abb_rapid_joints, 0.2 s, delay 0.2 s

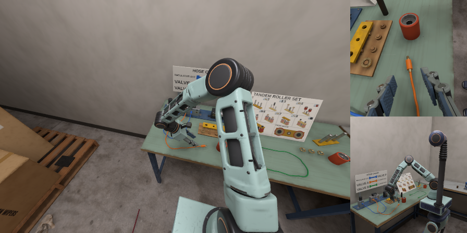R joints -14 49 37 111 -69 76 -18, 433 143 94, 25 -61 -75, -93 -38 0, 49. Torso joints 428. Base. Head 14 45. Camera -1 155 717, 69 17 -70, 25 -97 0
MoveAbsJ [-13.7,49.0,37.2,110.6,-68.5,75.7,-18.4], vmax, fine, tool0;
g_MoveTo 49.2;
Set_torso [427.6];
Set_base [0.0,0.0,0.0];
Set_head [14.2,44.7];

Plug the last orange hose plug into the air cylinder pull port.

MoveAbsJ [-12.2,50.8,35.2,110.8,-70.6,73.1,-18.0], vmax, fine, tool0;
g_MoveTo 36.6;
Set_base [0.1,0.0,0.0];
Set_head [14.1,44.7];
